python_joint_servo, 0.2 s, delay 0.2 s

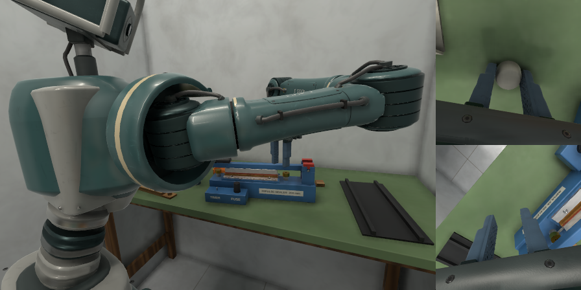R joints 101 54 -92 110 -82 94 -104, 430 -230 182, 0 0 -100, 34 94 0, 32. L joints 90 39 -110 96 -92 70 -116, 473 184 15, 0 0 -100, 12 -99 0, 32. Torso joints 357. Base. Camera -174 -484 391, 76 61 -23, 62 -78 -6
right.servo_j([1.755, 0.938, -1.611, 1.911, -1.429, 1.637, -1.816])
right.gripper.move(0.032)
left.servo_j([1.574, 0.679, -1.921, 1.670, -1.606, 1.225, -2.021])
left.gripper.move(0.032)
torso.move(0.357)
base.move(0.000, 0.000, 0.000)

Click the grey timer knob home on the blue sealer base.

left.servo_j([1.585, 0.682, -1.915, 1.678, -1.598, 1.237, -2.019])
left.gripper.move(0.000)
